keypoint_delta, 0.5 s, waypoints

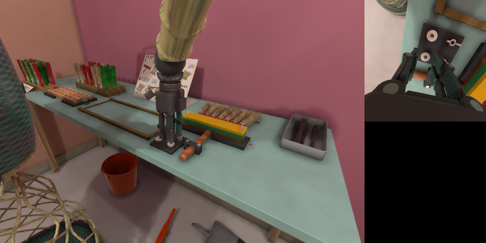R -32 289 489, 0 100 0, 55 0 83, 36. Base. Camera 355, 1 45 89, 100 -2 0

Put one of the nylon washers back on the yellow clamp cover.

R500530500 B500500500
